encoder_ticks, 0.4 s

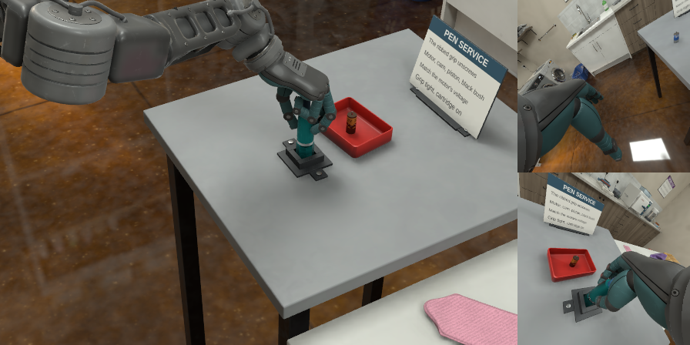R joints 73 95 -94 112 42 -65 91, 439 -589 81, 2 -3 -100, 55 -83 4, 20, tips 15 29 124, 24 65 125, 6 64 125, -11 42 56. L joints 19 -8 -55 119 -22 -113 44, 381 -78 137, 0 0 -100, -100 0 0, 96, tips 15 12 123, 21 -106 124, 4 -106 125, -13 -107 122. Torso joints 402. Camera -370 -1308 916, 53 54 -66, 71 -70 -1
2879,3129,982,3317,2520,1309,3080,20,15,29,124,24,65,125,6,64,125,-11,42,56,2259,1952,1427,3405,1801,757,2543,96,15,12,123,21,-106,124,4,-106,125,-13,-107,122,402

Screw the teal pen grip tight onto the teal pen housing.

2927,2930,974,3141,2674,919,3525,5,16,40,121,23,60,123,6,57,123,-11,42,56,2259,1952,1427,3405,1802,757,2543,96,15,12,123,21,-106,124,4,-106,125,-13,-107,122,402
